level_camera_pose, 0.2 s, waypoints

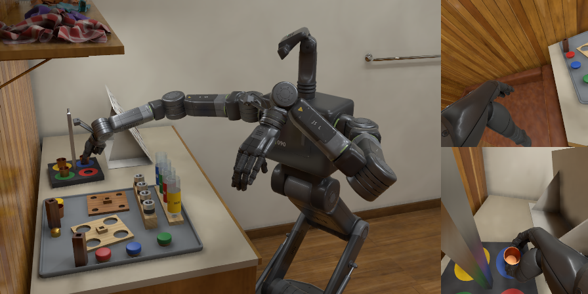R -561 795 1803, -47 88 -3, -4 1 100, 30, tips 15 24 124, 24 69 125, 6 69 125, -10 42 56, -22 42 51. L 86 530 1096, 0 100 0, 67 0 74, 96, tips 15 12 123, 21 -106 124, 4 -106 125, -13 -107 122, -28 -104 102. Base. Camera 1665, 1 38 93, 100 -1 0
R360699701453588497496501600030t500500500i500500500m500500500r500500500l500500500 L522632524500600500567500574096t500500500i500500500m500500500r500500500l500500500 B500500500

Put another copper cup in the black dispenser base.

R360699701453588497496501600029t500499500i500501500m500501500r500499500 L521633524
